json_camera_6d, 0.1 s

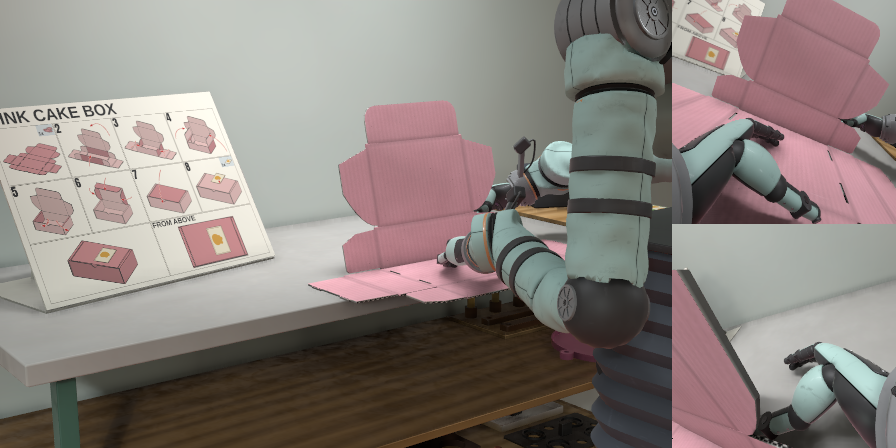R 204 -5 1760, -67 53 -52, -56 9 82, 81, tips 17 -7 102, 18 89 104, 4 90 105. L 222 52 1567, 50 23 83, 86 -2 -51, 81, tips 12 11 103, 18 -89 104, 4 -89 105. Base. Camera 385, -2 -98 -20
{"right": {"position": [0.204, -0.005, 1.760], "rotation": [-0.481, -0.843, -0.241, -0.565, 0.088, 0.821], "gripper": 0.081, "thumb": [0.017, -0.007, 0.102], "index": [0.018, 0.089, 0.104], "middle": [0.004, 0.090, 0.105]}, "left": {"position": [0.222, 0.052, 1.567], "rotation": [0.098, -0.974, 0.205, 0.858, -0.022, -0.514], "gripper": 0.081, "thumb": [0.012, 0.011, 0.103], "index": [0.018, -0.089, 0.104], "middle": [0.004, -0.089, 0.105]}, "base": [0.000, 0.000, 0.000]}

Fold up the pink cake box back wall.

{"right": {"position": [0.225, -0.006, 1.785], "rotation": [-0.361, -0.883, -0.299, -0.576, -0.041, 0.816], "gripper": 0.081, "thumb": [0.013, -0.009, 0.103], "index": [0.018, 0.089, 0.104], "middle": [0.003, 0.089, 0.105]}, "left": {"position": [0.225, 0.061, 1.568], "rotation": [0.066, -0.969, 0.240, 0.851, -0.070, -0.520], "gripper": 0.072, "thumb": [0.012, 0.011, 0.103], "index": [0.018, -0.089, 0.104], "middle": [-0.011, -0.078, 0.106]}, "base": [0.000, 0.000, 0.000]}
